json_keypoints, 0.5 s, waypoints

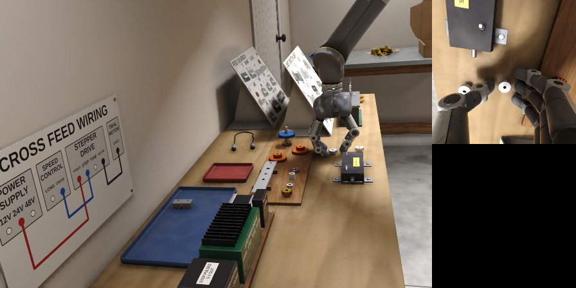R 582 -231 23, 0 0 -100, 87 49 0, 38, tips 0 -30 175, 30 27 178, 0 31 178, -30 27 177. Base. Camera -36 990 520, 64 -70 -32, -76 -64 -11
{"arm": {"points": [581.8, -231.1, 143.2, 556.9, -245.1, 23.2, 607.4, -217.0, 23.3], "thumb": [0.0, -30.5, 175.2], "index": [30.3, 27.3, 177.7], "middle": [0.0, 30.7, 177.7], "ring": [-30.3, 27.4, 177.4]}, "base": [0.0, 0.0, 0.000]}

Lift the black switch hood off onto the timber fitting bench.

{"arm": {"points": [582.2, -230.4, 182.7, 543.4, -252.1, 62.5, 621.8, -208.4, 62.9], "thumb": [0.0, -49.2, 175.8], "index": [30.3, 46.8, 178.1], "middle": [0.0, 47.0, 178.3], "ring": [-30.3, 46.9, 177.9]}}
